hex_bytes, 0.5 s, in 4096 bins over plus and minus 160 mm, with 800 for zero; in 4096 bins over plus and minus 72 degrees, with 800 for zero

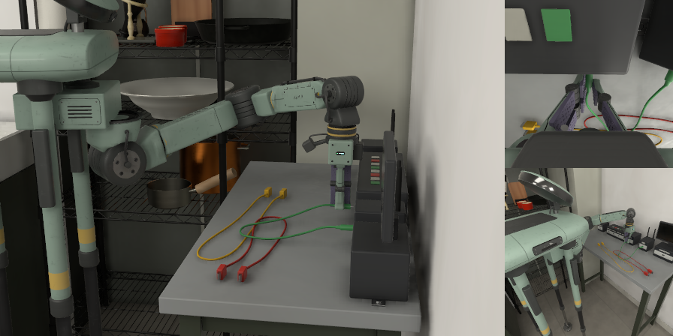R 191 493 1480, 0 100 0, -17 0 -99, 11. Base. Camera 1426, 0 27 96, 100 1 0

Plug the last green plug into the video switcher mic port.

86F7F880480880A7FFFFF800800800
